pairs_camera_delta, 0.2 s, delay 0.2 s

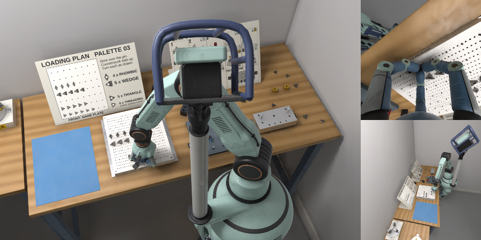R -142 168 1545, 0 57 82, -69 -60 41, 8, tips 0 -12 132, 10 6 132, -10 5 132. Base. Camera 1409, -1 -56 -83

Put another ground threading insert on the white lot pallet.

position x=+1 y=+4 z=+7 rotation rx=+0.5 ry=+0.0 rz=+0.0 grip=-8 thumb thumb_x=+0 thumb_y=+3 thumb_z=-2 index index_x=-4 index_y=-2 index_z=-3 middle middle_x=+4 middle_y=-3 middle_z=-4 | base forward=+0 left=+0 turn_left=+0.0
